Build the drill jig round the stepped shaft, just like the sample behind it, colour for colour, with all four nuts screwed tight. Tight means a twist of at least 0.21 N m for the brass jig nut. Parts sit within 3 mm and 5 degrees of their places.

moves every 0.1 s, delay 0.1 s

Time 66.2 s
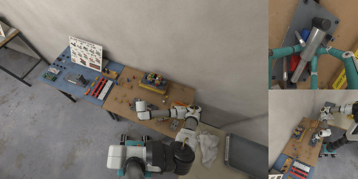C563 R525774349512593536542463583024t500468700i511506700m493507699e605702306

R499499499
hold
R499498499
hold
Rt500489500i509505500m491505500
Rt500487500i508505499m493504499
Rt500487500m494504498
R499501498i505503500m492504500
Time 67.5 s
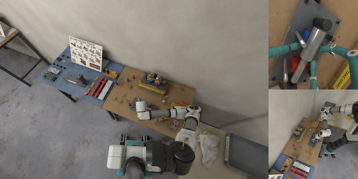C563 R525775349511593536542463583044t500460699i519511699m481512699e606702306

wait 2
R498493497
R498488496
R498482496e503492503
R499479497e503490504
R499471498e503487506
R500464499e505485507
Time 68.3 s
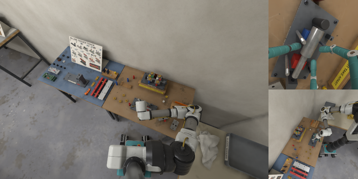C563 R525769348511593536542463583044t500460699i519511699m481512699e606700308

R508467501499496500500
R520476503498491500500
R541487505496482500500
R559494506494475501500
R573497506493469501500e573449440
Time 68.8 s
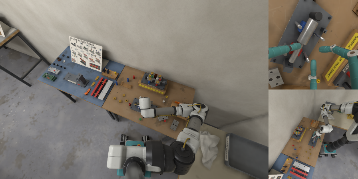C563 R534759349507594534530466589044t500460699i519511699m481512699e621689301

R580498505492465500500
R582497503492463499500
R581498500491463498500
R580498497491463497500
R579500494492463496500
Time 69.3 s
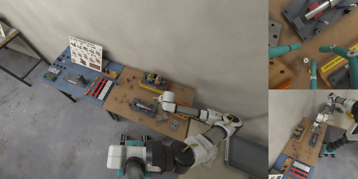C563 R566759350493597522481477596044t500460699i519511699m481512699e642669276

R579504491493462495500
R578510487493462495500
R577516484494462493500
R576520481494463493500
R572522478495464492500
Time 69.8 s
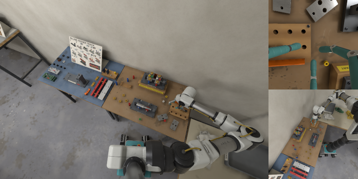C563 R600763345492599507432489572044t500460699i519511699m481512699e647662261

R566521477496467492500
R550516480498475494500
R534511485499483495500
R517505492500491497500
hold
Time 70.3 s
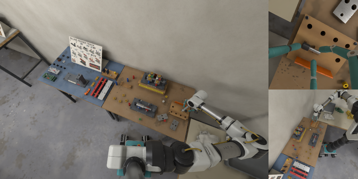C563 R624771336499600500409499541044t500460699i519511699m481512699e647660255

hold
hold
R499498499t500507500i498499500m501498500
hold
hold
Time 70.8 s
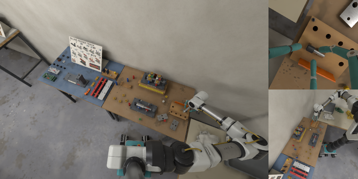C563 R625771336500600500408500539038t500465699i518511699m482510699e648660255

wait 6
R499502499
R498506500
R498512500
R498516500e499502509
R499515499e499501507
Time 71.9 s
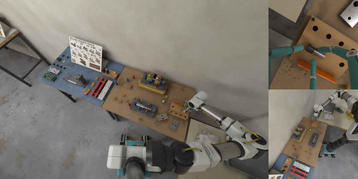C563 R625774336500600500408500539037t500466699i517510699m482510699e647662256

R499511500e499502505
R499506499
hold
hold
hold
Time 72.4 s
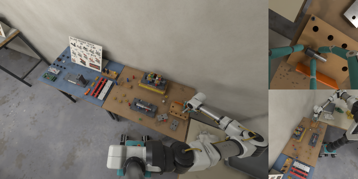C563 R625778336500600500408500539037t500466699i517510699m482510699e647662258

Rt500502500i498498500m502500500
Rt500505500i496497500m503498500
Rm503498500
Rt500505500i496498500m503498500
Rt500505500i496498500m503498500
Rt500505500i496498500m503498500
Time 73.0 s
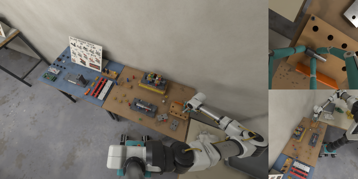C563 R625778336500600500408500539024t500474699i512507699m487507699e647662258

Rt500505500i496498500m503498500
Rt500499500i501500500m504498501
Rt500506498i493495497m506497498
Rt500512496i485490493m513492494
Rt500518494i479487490m518489490
Rm517489492
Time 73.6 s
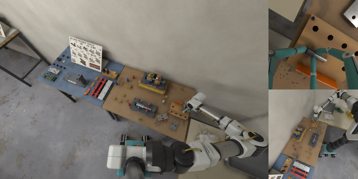C563 R625778336500600500408500539018t500476699i509506699m490506699e647662258

hold
Rt500516496i482487492
Rm516488492
hold
hold
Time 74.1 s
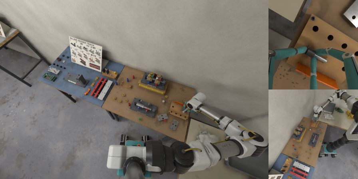C563 R625778336500600500408500539018t500476699i508506699m490506698e647662258

R498490499
R494482498
R480473497
R463472495i483486492
R442478494499500500500
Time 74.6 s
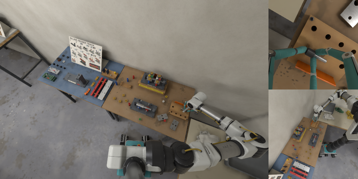C563 R622773336500600501408500539018t500476699i508506699m490506698e647660256

R426488492
R416495491
R412498491e490516536
R412499490e486518542
R414499490e483519545
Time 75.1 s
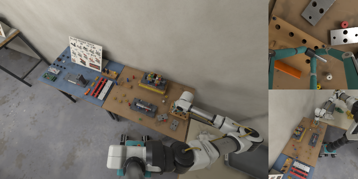C563 R590769333500600500408500539018t500476699i508506699m490506698e644666269

R425499491i484486492m516487493
R439499493
R460505495
R479510496
R492516498
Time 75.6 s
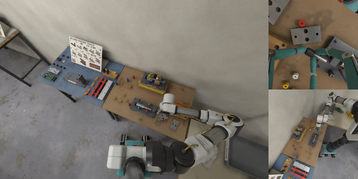C563 R563770330500600500408500539018t500476699i509506699m490505699e637674284

R498517499
R499513499
hold
R499500499501500500500i484485492m515487492
hold
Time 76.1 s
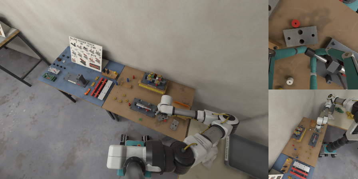C563 R562775330500600499408500539018t500476699i509505699m490505699e637676284

hold
R497499500
R494500501500499499500
R493500502
R493499502
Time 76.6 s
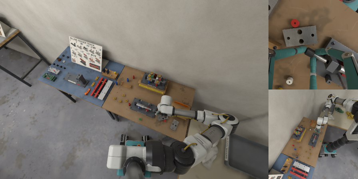C563 R561776330500600500408500539018t500475699i509505699m490505698e636677285

R494499501
R494498501
R493499502i485485492m514487492
R490499503
R488499504
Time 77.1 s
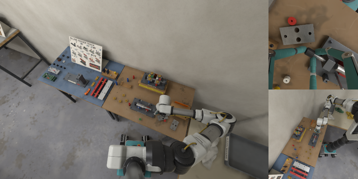C563 R559776331501600500408501538018t500475699i509505699m490505698e634678288

R488498503
R491498502
hold
hold
R499499499
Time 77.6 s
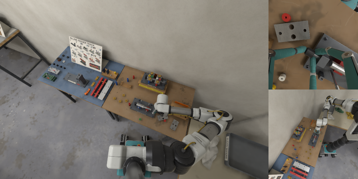C563 R556775333501600500408501538018t500475699i509505699m490505698e632679290

hold
Rt500497500i505503499m495503499
Rt500495500i504502499m496502499
Rt500494500i504502499m496502499
Ri505503500m495503500
Rt500501500i507504501m493505501
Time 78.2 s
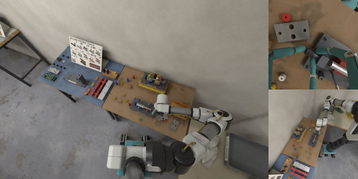C563 R556776333501600500408501538028t500469699i513507698m486507697e632679290

Ri508505501m491506502
Ri508505501m491506502
Ri508505501m493504501
hold
hold
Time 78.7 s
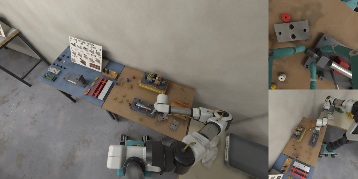C563 R556776333501600500408501538046t500471699i525514699m474515699e632679290

hold
R496499500
R493499502
R489499503
R488499504e494500509
R488499504
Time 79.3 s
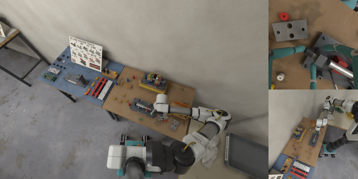C563 R554776334501600500408501538048t500471699i526515699m473515699e631680293

R490499503
R493499501
R495499500500500500500t500503500
Rt500506500
Rt500507500
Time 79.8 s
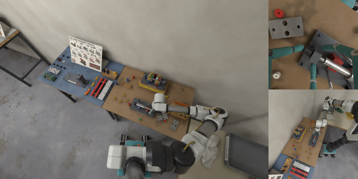C563 R551776335501600500408501538050t500468700i526515699m473515699e629680295

Rt500509499
Rt500510498
R500499499t500510497
R502499498
R503498497t500510498
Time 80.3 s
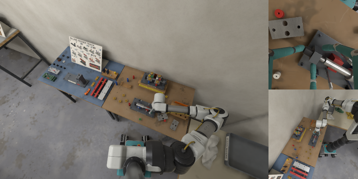C563 R551776335501600499408501539047t500472699i526515699m473515699e629680295

R502498497t500507499
R501498498t500504500
Rt500499500
Rt500494501
Rt500490501
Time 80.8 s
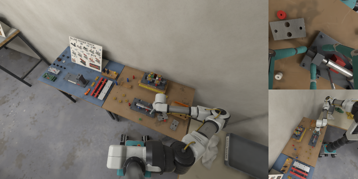C563 R553776334501600500408501538045t500475699i526515699m473515699e630680293

Rt500494501
R499498499t500501500
R499493499
R499484499
R498470500
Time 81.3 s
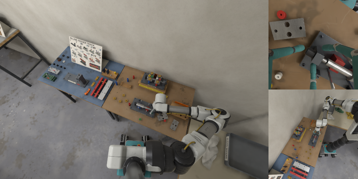C563 R553774334501600500408501538048t500470700i526515699m473515699e630679293

R494460501500502500500
R481458505500504500500
R467465509500508500500
R448478516500512500500e467500542
R435489520499516500500
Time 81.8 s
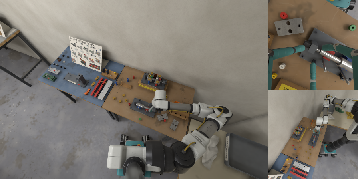C563 R546760336500600500410500544048t500470700i526515699m473515699e626675301

R426496523500518500500
R423498524500518500500
R423499523500518500500
R424500523501518500500
R428507522501518500500e436512530
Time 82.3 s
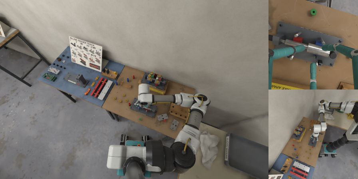C563 R515758346501600499425501566048t500470700i526515699m473515699e599681322

R435516519501516501500
R451528514501512501500
R468535509501508501500
R484533504
R494524501
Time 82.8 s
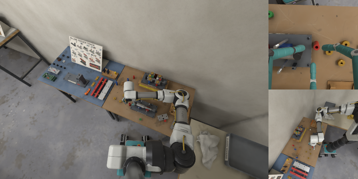C563 R494768353501600499439501579048t500470700i527515699m473515699e580689328

R498513500
hold
hold
hold
hold
Rt500506500i496498501m504498501
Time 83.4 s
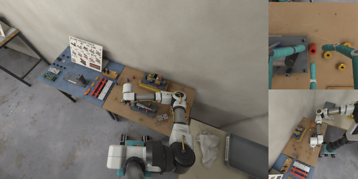C563 R493773354500600500439500579048t500470700i527515699m473515699e580691327

Rm508496501
Rt500506500i496497500m504498500
Ri495497500m504497500
Rt500505499i493496498m506497498
Rt500501500i498499500m502499500
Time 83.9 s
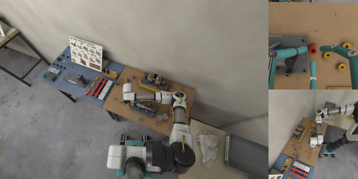C563 R493773354500600500439500579031t500479699i519511700m481511699e580691327

Ri499500500
Ri501501501
Rt500499500
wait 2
R500502499
R500506498
R500512498
R499515499
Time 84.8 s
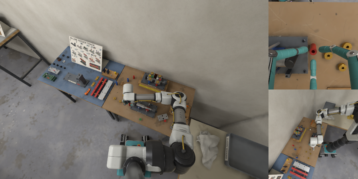C563 R493775354500600500439500579031t500478700i519511700m481511699e580692326

R499515499
R499512499
hold
hold
hold
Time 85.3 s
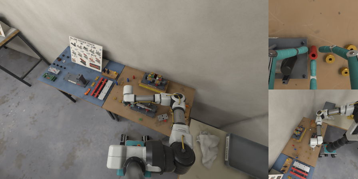C563 R493780354500600500439500579031t500478700i519511700m481511699e579694326

hold
Rt500506500i495497500m505497500
Rt500510500m509495500
Rt500505500i495497500m504497500
Rt500504500i495497500m504497500
Rt500504498i495497498m505497498
Rt500509496i489494495m512494495
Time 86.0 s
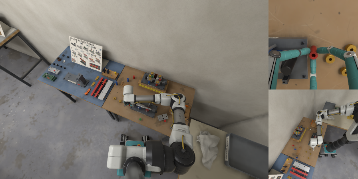C563 R493780354500600500439500579017t500486700i513508700m487507700e579694325

Rt500513495i485491493m516491493
Ri484491493m516490493
Rt500512496m516490493
Ri483490493
R499495499t500513496m517490493
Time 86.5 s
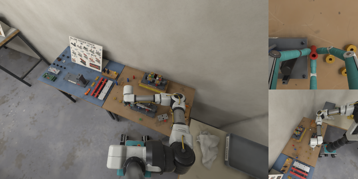C563 R493780354500600500439500579014t500487698i512507699m488507699e579694325

R499489499m517489493
R499476499m518489492
R500462499t500514495i482490492e505480508
R506448499t500515495i480489492m520488491
R516440498t500516494i478488490m522487490
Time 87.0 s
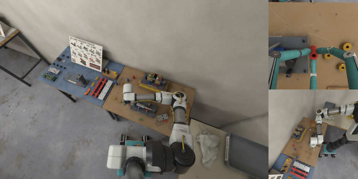C563 R494769354500600500439500579014t500488698i512507699m488507699e581688327

R533443496
R551453494
R566469493
R574484492499501499500
R574496491e562488464
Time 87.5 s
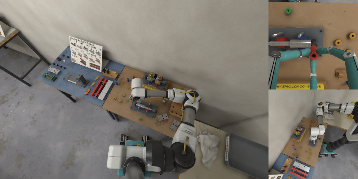C563 R515751352500600501439499580014t500488698i512507699m488507699e602679321

R570505491e557490461
R558508493
R542508495
R525505497
hold
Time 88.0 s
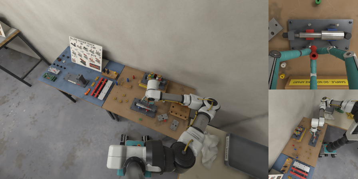C563 R538754350500600500440500580014t500488698i512507699m488507699e619676308

hold
hold
R499501498502500500500
R500503497504500501500
R501504497504500501500
